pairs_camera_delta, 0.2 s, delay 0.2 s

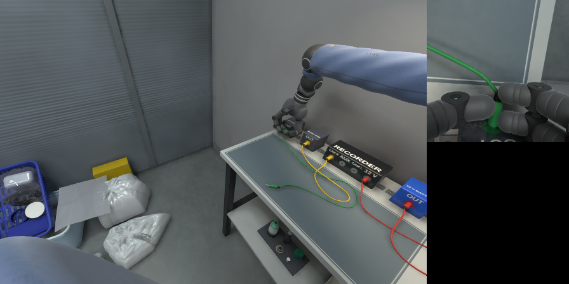R 335 -51 875, -16 70 70, -55 -65 52, 2, tips 0 -14 159, 15 9 160, -15 11 160. Base. Camera 523, 0 -79 -61

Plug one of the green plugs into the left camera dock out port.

position x=+9 y=-4 z=+4 rotation rx=+0.2 ry=+0.1 rz=-0.1 grip=-1 thumb thumb_x=+0 thumb_y=+21 thumb_z=-16 index index_x=+0 index_y=-17 index_z=-11 middle middle_x=+0 middle_y=-18 middle_z=-11 | base forward=+0 left=+0 turn_left=+0.0
